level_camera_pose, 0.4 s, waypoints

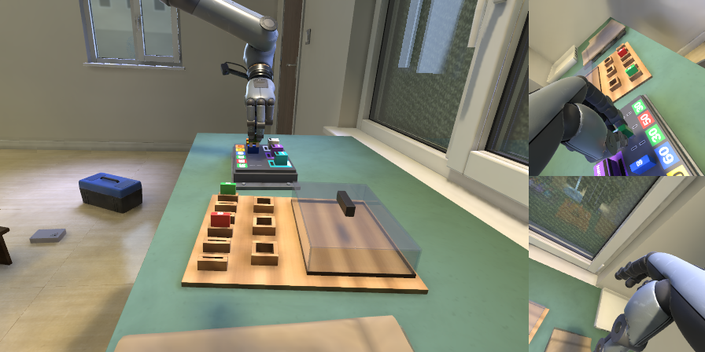R 63 -313 254, 0 100 0, 99 0 -13, 96, tips 17 -13 122, 29 106 124, 6 107 125, -18 107 121. L -16 171 723, 2 100 -8, -10 9 99, 2, tips 16 -38 123, 24 -56 124, 6 -56 124, -14 -43 56. Camera 1054, 2 36 93, 100 -5 0
R516422313500600500599500487096t500500500i500500500m500500500r500500500 L496543431502600492490509599002t500500500i500500500m500500500r500500500

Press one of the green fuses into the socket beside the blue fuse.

L496548431502600492490508599000t510453468i498527485m500525484
